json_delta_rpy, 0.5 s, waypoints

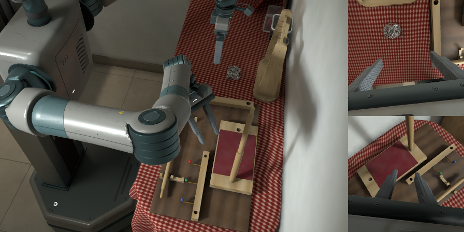R 583 -69 144, 47 -25 -85, -68 -72 -16, 46. L 558 317 174, 0 0 -100, 2 -100 0, 128. Base. Camera 616 -713 1113, -13 58 -80, 97 22 0

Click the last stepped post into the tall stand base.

{"right": {"position": {"x": -64.2, "y": 76.8, "z": -12.0}, "rotation": {"roll": 25.8, "pitch": 18.9, "yaw": -11.6}}, "left": {"position": {"x": -0.2, "y": 0.2, "z": 0.0}}, "base": {"forward": 0.0, "left": -0.1, "turn_left": 0.0}}
